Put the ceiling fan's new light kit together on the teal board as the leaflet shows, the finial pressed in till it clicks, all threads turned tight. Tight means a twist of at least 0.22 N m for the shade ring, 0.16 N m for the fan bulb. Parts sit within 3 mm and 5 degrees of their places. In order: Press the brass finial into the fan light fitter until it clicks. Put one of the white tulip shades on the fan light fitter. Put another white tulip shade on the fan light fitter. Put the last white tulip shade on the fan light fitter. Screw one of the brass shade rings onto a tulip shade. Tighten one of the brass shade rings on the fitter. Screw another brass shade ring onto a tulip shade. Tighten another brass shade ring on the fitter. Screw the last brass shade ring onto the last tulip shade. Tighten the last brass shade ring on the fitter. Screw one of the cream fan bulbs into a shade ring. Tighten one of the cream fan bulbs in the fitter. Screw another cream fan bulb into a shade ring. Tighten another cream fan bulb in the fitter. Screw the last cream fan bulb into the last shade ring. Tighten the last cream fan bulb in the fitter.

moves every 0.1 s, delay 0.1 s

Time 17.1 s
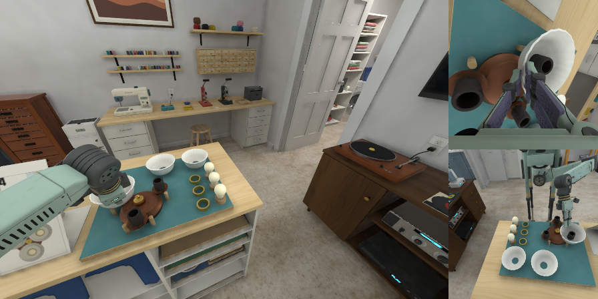C533 R412602333465586536442449564006e411556224

R499501500500500500515
hold
hold
hold
hold
hold
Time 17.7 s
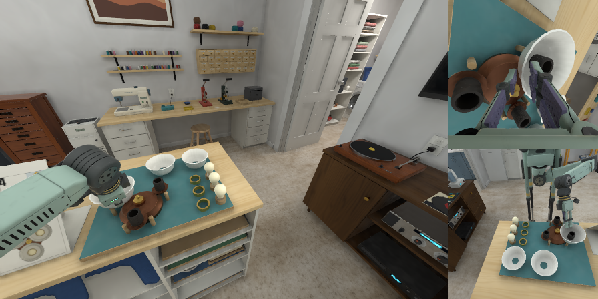C533 R411602333465586536442449564022e411557224

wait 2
R506487495
R512475495500501500510
R518475513500504500500
R521483535500507500500
R521492549500508500500
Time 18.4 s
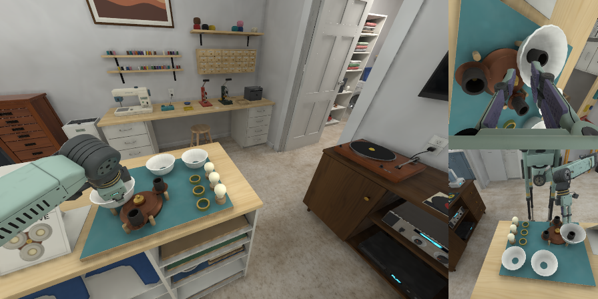C533 R416594334466586537444449565029e411553226

R520497553501508500500
R519500554502508500500
R518503553502509500500
R516509552502509500500
R513517548502508500500
